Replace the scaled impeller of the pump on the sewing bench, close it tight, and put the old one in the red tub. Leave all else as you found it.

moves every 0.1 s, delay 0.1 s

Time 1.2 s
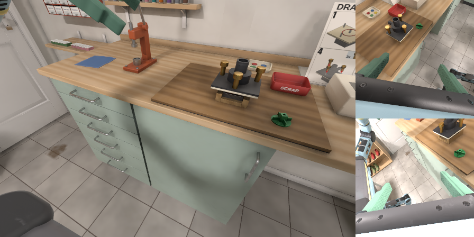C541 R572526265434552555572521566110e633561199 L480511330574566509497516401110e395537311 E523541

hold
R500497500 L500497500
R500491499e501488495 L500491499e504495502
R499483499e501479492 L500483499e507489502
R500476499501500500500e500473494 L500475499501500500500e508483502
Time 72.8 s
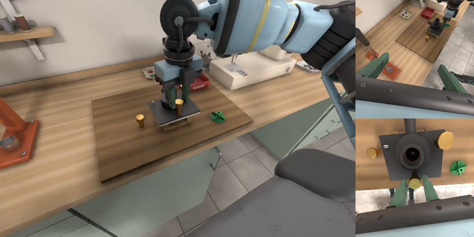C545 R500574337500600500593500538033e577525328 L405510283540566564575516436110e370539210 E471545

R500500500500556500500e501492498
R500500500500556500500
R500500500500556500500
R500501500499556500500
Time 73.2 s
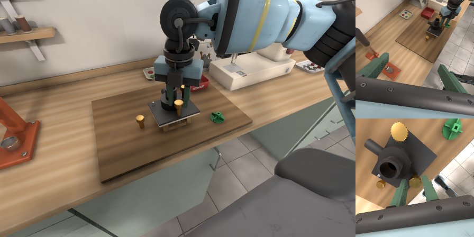C544 R500575337500600500590500457033e577523327 L405511284540566563575516436110e370540210 E471545

R500500500500556501500e500493498
R500500500500552500500
R500500499500532500500
R500500500500508500488
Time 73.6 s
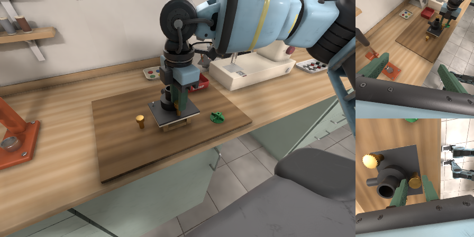C545 R500575337500600500544500410033e577521327 L405511284540566563575516436110e370540209 E471545

R500500500500479500500
R500500500500456500500
R500500501500445500500e500504501
R500500501500444500500
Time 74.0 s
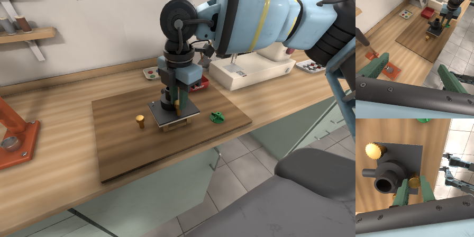C544 R500575337500600500582500442025e577523327 L405511284540566564575516436110e370540209 E471545

R500500501500444500495
R500500501500444500500
R499500501501444500500e499503501
R499500501501444500500
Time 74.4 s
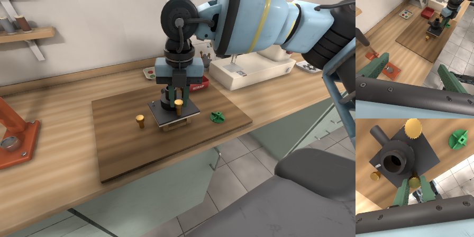C545 R500575337500600500599500512025e577525328 L405510284540566564575516436110e370539210 E471545

R499500501501444500500
R499500501501444500500
R499500501501444500500e498503501
R499500501501444500500
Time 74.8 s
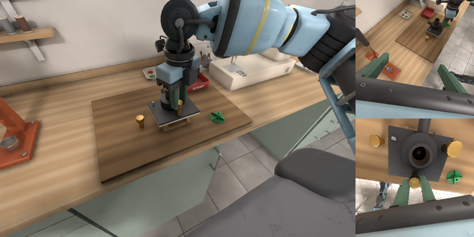C545 R500575337500600500558500581025e577527328 L405511284540566563575516436110e370539210 E471545

R499500501501444500500
R499500501501444500500
R499500501501444500500e499504501
R499500500501444500500
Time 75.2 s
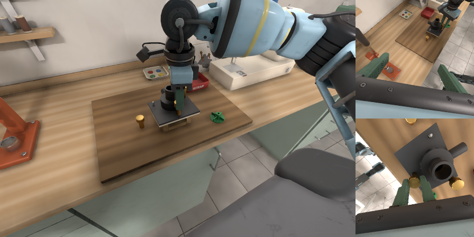C545 R500575337500600500469500595025e576530329 L405511284540566563575516436110e370539209 E471545

R499500500501444500500
R499500500500444500500e499501500
R499500500500444500500
R499500500500444500500
